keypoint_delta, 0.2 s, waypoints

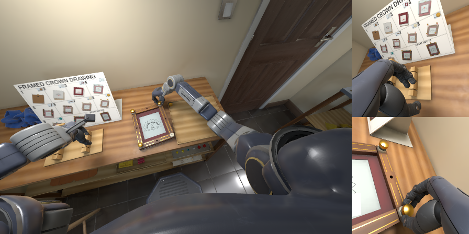R -110 610 505, 0 100 0, -90 0 44, 18, tips 14 29 124, 24 61 126, 6 62 125, -10 43 57, -22 42 51. L -378 467 191, 0 100 0, 68 0 -73, 35, tips 15 -22 124, 24 -71 125, 7 -72 125, -10 -40 66, -21 -39 60. Base. Head -13 57. Camera 1468, 0 84 54, 100 0 0

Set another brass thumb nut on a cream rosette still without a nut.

R499500501481500499520500501t502509498i499496498m500497499r500500500l500500500 L500500500502501497496501504t500500500i500500500m500499500l500500499 B500500500 E500500
